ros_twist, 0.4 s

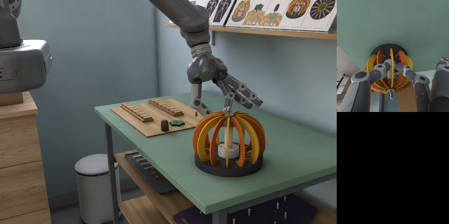R 600 100 112, 11 -37 -92, 99 4 10, 11, tips 0 -18 176, 30 119 162, 0 16 178, -30 120 161. Base. Camera 232 -800 414, 23 93 -29, 97 -25 -3

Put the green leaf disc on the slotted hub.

twist: {linear: {x: -0.009, y: 0.023, z: 0.060}, angular: {x: 0.00, y: 0.00, z: 0.00}}
gripper: {position: 0.011}
thumb: {thumb_x: 0.000, thumb_y: 0.000, thumb_z: 0.000}
index: {index_x: 0.000, index_y: 0.009, index_z: -0.007}
middle: {middle_x: 0.000, middle_y: 0.000, middle_z: 0.000}
ring: {ring_x: 0.000, ring_y: 0.003, ring_z: -0.003}
cmd_vel: {linear: {x: 0.000, y: 0.000}, angular: {z: 0.000}}
